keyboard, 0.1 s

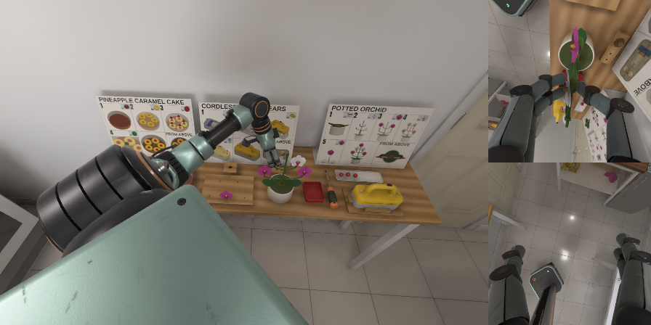R 568 192 -248, 46 89 0, 22 -12 -97, 126, tips 0 -75 146, 12 74 147, -12 74 147. L 111 606 520, 35 93 -9, -3 11 99, 13, tips 0 17 144, 12 -13 146, -12 -14 146. Base. Head 50 50. Camera 833, 0 77 64, 100 0 0

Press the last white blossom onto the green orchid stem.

L> z2 thumb 0 2 0 index 0 -2 0 middle 0 -2 0
